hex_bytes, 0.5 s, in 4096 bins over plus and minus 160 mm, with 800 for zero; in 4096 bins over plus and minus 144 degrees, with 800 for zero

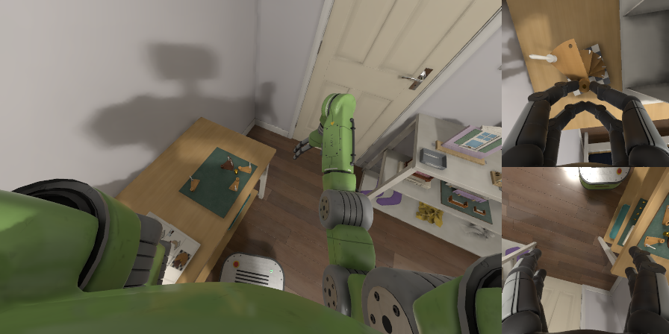R 266 593 429, 0 100 0, -99 0 17, 126, tips 18 -74 147, 18 74 147, -18 74 147, -18 -74 147. L -652 659 51, 8 99 12, 77 1 -63, 11, tips 18 12 146, 18 -16 146, -18 -5 145, -18 5 145. Base. Camera 870, 0 85 53, 100 0 0

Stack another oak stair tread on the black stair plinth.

8008008008008008000008008008008008008008008008008008008007F1809845800800800FFF800800800800800800800800800800800800800800800
